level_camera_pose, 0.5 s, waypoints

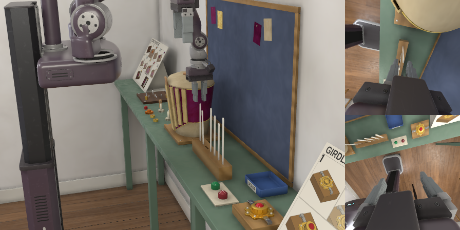R 24 201 1415, 0 100 0, 22 0 -98, 94. L 88 500 1826, 0 100 0, 97 0 26, 24. Base. Camera 726, -1 30 96, 100 3 0
R506550604500600500522500402094 L522625707500600500597500526024 B500500500

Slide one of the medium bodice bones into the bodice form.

L522632707500600500597500526014
